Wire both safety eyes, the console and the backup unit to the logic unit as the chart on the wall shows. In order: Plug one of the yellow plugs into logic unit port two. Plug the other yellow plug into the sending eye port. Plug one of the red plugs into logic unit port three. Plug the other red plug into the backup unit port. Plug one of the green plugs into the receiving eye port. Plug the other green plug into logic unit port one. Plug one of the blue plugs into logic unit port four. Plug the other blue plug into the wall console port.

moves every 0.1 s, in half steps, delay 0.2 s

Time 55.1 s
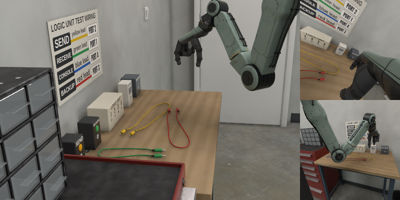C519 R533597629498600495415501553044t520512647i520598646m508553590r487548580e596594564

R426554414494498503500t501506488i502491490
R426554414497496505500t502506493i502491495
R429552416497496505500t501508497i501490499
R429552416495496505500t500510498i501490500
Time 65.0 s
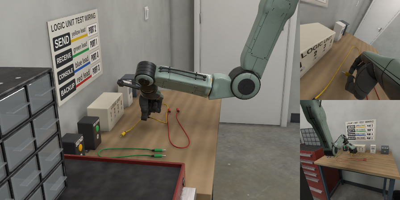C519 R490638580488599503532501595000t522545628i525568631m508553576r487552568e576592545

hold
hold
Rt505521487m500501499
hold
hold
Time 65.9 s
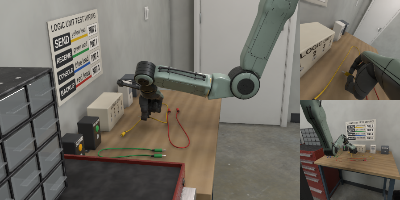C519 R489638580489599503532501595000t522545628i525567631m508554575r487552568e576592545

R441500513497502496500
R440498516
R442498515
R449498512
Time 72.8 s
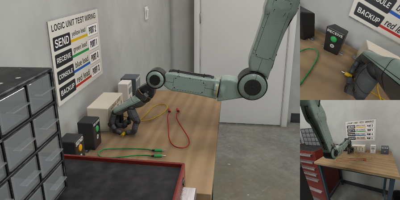C519 R467647562495599485406500533004t522540628i524573631m508553589r487549580e585594548

hold
Rt500504500i501495500
Rt500500499i500499499
Rt500502498i500497498m500500498r500500498
Rt501505497i501495497m500499496r500500496
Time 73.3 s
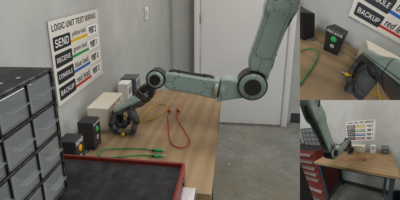C519 R467646562495599485406500533000t522543629i525569631m508553589r487549580e585594548

Rt501506497i501494497
Rt501507497i501494497m500500496r500500496
Ri501494497m500500496r500500497
R500496500m500500496r500500497
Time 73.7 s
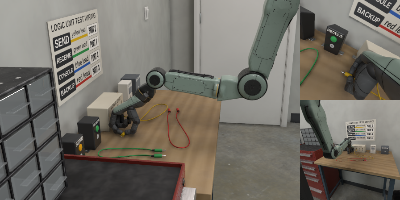C519 R467647562495599485406500533000t522543628i525568630m508552586r487549576e585594548

R500490500t501506498m500500496r500501497
R500486500m500500496r500501497
R500478500
R500472500m500500497r500501497
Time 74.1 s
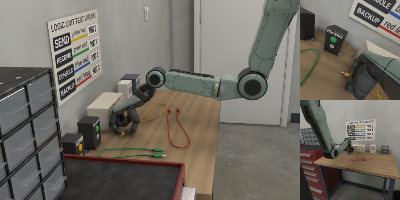C519 R467645562495599485406500533000t522544628i525568630m508552581r487549572e585594548

R500482500
Rm500501498r500501498
Rr500501498
hold
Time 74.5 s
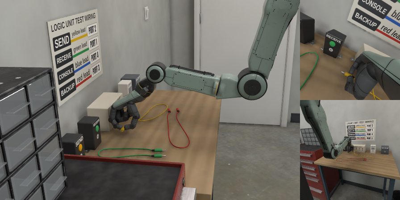C519 R467641562494599485406500533000t522544628i525568630m508552577r487550569e584594548

R502498500t501508496i501492496r500501500
R517494495t502515492i503485491m500500501r500500502
R532490486t503521488i504480487r500500501
R539480470500504498500t503521488m500501500
R536472454499510496500t503521488i504479487
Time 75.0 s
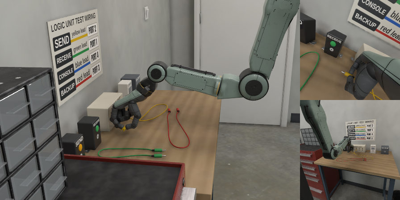C519 R470640561495599485406500533000t522544628i525567630m508553577r487551568e586595548

R522468447499524494500r500500499
R507468444498538490500i504479486m500500499
R496468440496546489500
R489468433493552487500
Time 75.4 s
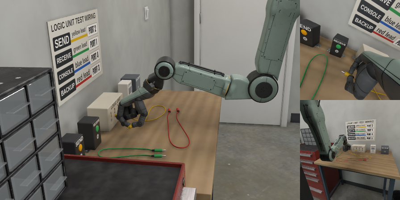C519 R476633550496599485413504549000t523545628i525567631m508554576r487551568e591596544

R486474425491556485500
R484484419491560485500
R484496416489560488500
R484508418488560490500
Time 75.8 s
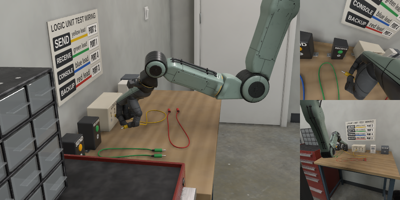C519 R474628536497598481437513577000t522545628i525567631m508554576r487551568e582594540

R486520419488560490500
R491526420486560490500
R493526422484558493500
R496524425485556497500
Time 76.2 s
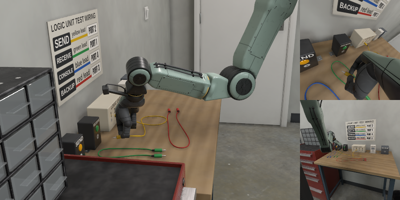C519 R471632515493596473485525596000t522545628i525567631m508554576r487551568e564586529

R499520431487550496500
R501516441489544498500
R503510453492532500500
R503508465494518499500
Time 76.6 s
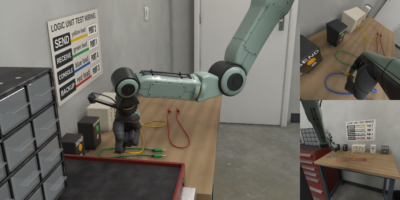C519 R470636501484594469519533592000t522545628i525567631m508554576r487551568e557581523

R502506477496508501500
R500502488
hold
hold
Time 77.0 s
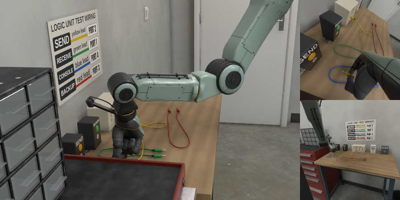C519 R470638494480593469531537588000t522545628i525567631m508554576r487551568e554578519

hold
R500500500
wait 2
R484498503500498500500
R465498509500496502500
R451500511500494502500
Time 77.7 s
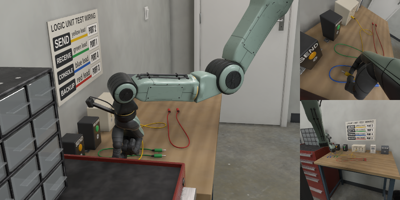C519 R470638494480593468531537588000t522545628i525567631m508554576r487551568e554578519

R446500515501494504500
R444498515501494504500
R446498515
R453498511
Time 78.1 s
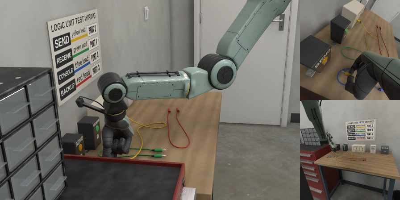C519 R460638496480592468527537589000t522545628i525567631m508554576r487551568e547573518

R463498507
R475498507
R483498505
R488500502
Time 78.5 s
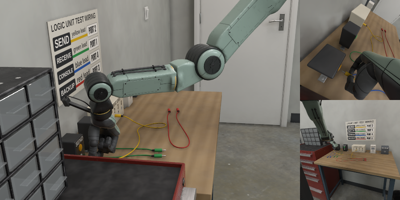C519 R449638499480592467525537590000t522545628i525567631m508554576r487551568e537564518

R490498502
R492498502
R492498502
hold
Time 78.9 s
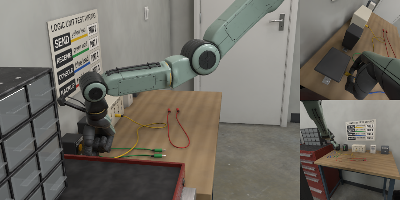C519 R446638499480592468525537590000t522545628i525567631m508554576r487551568e535562517

hold
R496500501
hold
hold
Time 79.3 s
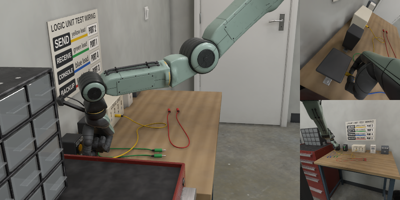C519 R446638499480592468525537590000t522545628i525567631m508554576r487551568e534561517

R490498502
R484498503
R482498503
R480496504
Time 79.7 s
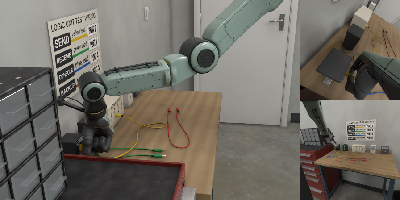C519 R445638499480592468525537590000t522545628i525567631m508554576r487551568e533560517

R476496505
R474496505
hold
hold
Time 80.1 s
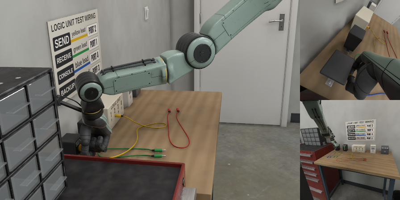C519 R443638500480592468525537590000t521545628i525567631m508554576r487551568e530556517

R492498502
R500500500
R504500499
R504500499
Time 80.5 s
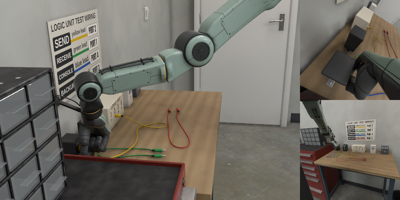C519 R443638500479592468525537590000t520545628i525567631m508554576r487551568e530556517

R504500499
hold
hold
R500500502t503516491i504484490
Rt501506497i501494497
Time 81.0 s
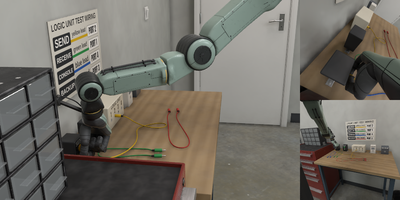C519 R443638500479592468525537590000t522545628i525567631m508554576r487551568e532558517

Rt500499500i501500500
R500500500i500501500
Rt500499500
R502498498i499501500
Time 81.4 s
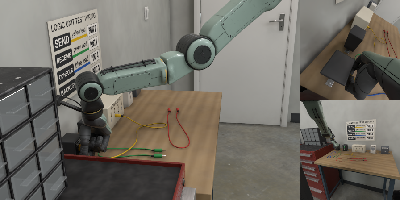C519 R443638500479592468525537590000t521544628i525568631m508554576r487551568e531558517

R517490495t500497500i499503500
R533482494t500493501i499508499m500499504r500499503
R546474495t501491500i499511499m500499507r500498507
R553472500t501494500i499507499m500500507r500497508
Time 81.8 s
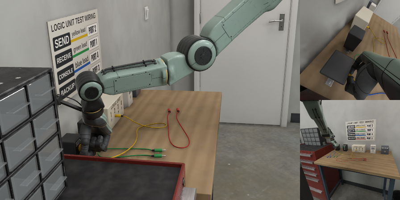C519 R445637500480592468525537590001t521542628i524570631m508554576r487551568e533560517

R552476514i500502500m500500507r500498508
R540484559m500500506
R526492605m500499506r500500503
R514500626r500500502
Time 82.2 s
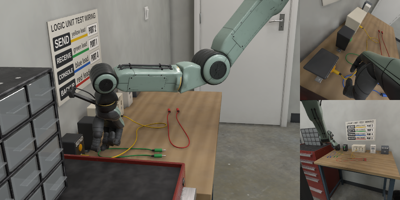C519 R457631502479592468524537590013t522534628i523579630m508553585r487548577e547574522

R507504631
R507504629502500500500
R506504627504502499500
R512504626506508499500
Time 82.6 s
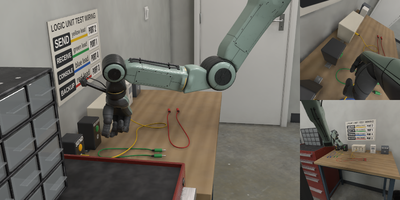C519 R460631529479592467525537589012t522534628i523578630m508552589r487548580e552580535

R522504622510514498500
R541504616514520497500
R557502607516522497500
R577502595518524497500
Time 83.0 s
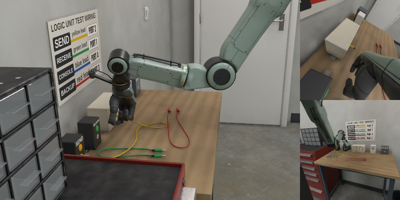C519 R464632557478594473531533589012t522534628i523578630m508552589r487548580e556583544

R588502589517524495500
R592502584517524493500
R592504584517524493500
R592504584517524493500
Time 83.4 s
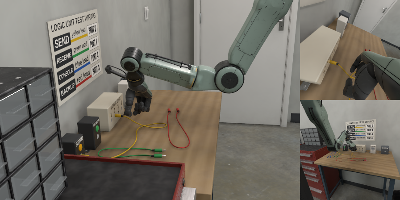C519 R479632576478596486545523586012t522534628i523578630m508552590r487548580e565588548

R592504584515524491500
R590504585515524491500
R585506579515522491500
R574512567512520489500
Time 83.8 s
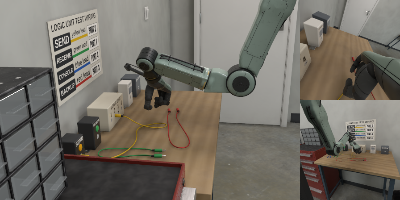C519 R502633598482598501563510577012t522534628i523578630m508552590r487548580e578593551

R557520552511516492500
R535526534
R518526517
R507518507502502500500
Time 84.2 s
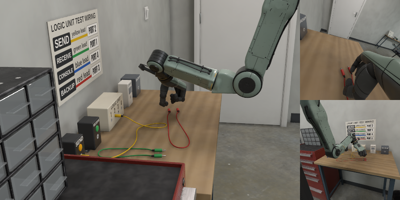C519 R516636611488599510572502569012t522534628i523578630m508552590r487548580e583594552

R502508502
hold
hold
R500500500
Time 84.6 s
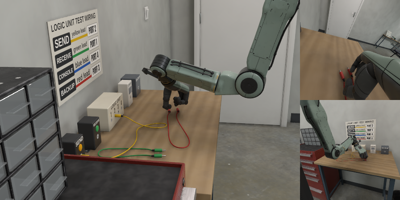C519 R518640613489599512573500568012t522534628i523578630m508552590r487548580e585594552

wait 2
R497502505500496498500t500498500i500502500
R492506512500490498500
R489508516500486500500
R487512517500484502500
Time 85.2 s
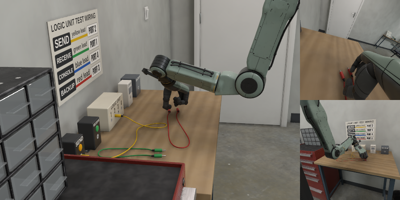C519 R518640614489599511572500570013t522533628i523579630m508552590r487548580e584594552

R488518512500486502500
R492522510500490500500
R497522505
R498516502
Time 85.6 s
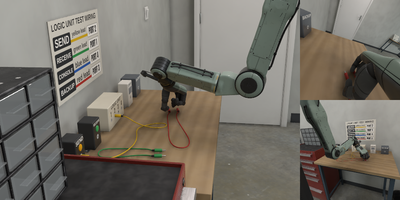C519 R515644617488599510564500577015t522532628i523580630m508552590r487548580e585594553

R500510500
hold
hold
Ri499501500
